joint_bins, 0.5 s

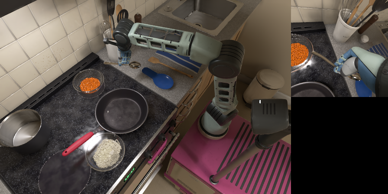R joints -70 14 -54 85 0 74 76, 791 172 154, -9 40 -91, 54 -75 -38, 0, tips 13 32 104, 19 42 105, 3 44 104, -10 44 102, -23 41 92. Camera 256 647 857, 35 -45 -82, -79 -61 0

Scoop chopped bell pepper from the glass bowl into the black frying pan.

112 136 115 125 130 100 212 0 128 128 128 128 127 128 129 128 129 128 128 128 128 128 128
